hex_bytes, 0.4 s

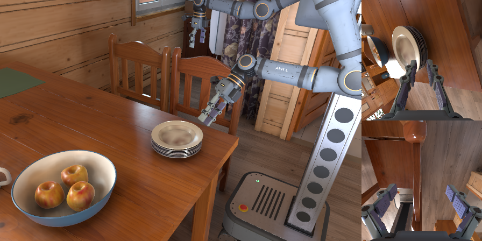R 113 435 1530, 0 100 0, 50 0 86, 106. L 118 494 853, -57 73 -36, 62 68 39, 23. Camera 574, 3 51 86, 100 -6 0

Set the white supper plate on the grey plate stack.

7FE8068008008008000017FE78B6D17F87FB8072C3
